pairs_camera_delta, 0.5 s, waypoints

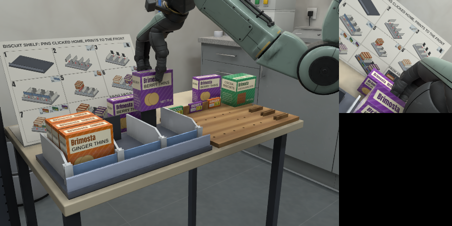R -44 -105 864, 0 95 31, -60 -24 77, 34, tips 19 30 148, 30 83 150, 8 83 149, -14 52 68. Base. Camera 1151, -1 -95 -31

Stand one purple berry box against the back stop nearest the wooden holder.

position x=-2 y=+65 z=+22 rotation rx=+0.1 ry=-0.1 rz=+0.4 grip=-15 thumb thumb_x=+1 thumb_y=+11 thumb_z=-2 index index_x=-1 index_y=-7 index_z=-2 middle middle_x=+0 middle_y=-6 middle_z=-2 ring ring_x=+0 ring_y=+0 ring_z=+0 | base forward=+0 left=+0 turn_left=+0.0
